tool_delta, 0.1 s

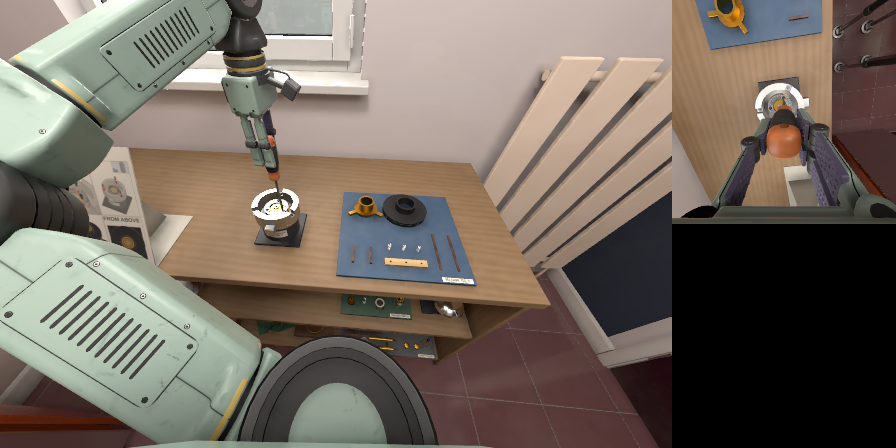R -144 253 430, 0 100 0, -22 0 -98, 31. Base. Camera 521, 0 74 67, 100 0 0

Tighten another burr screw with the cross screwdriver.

R501501499500500441491 B500500500
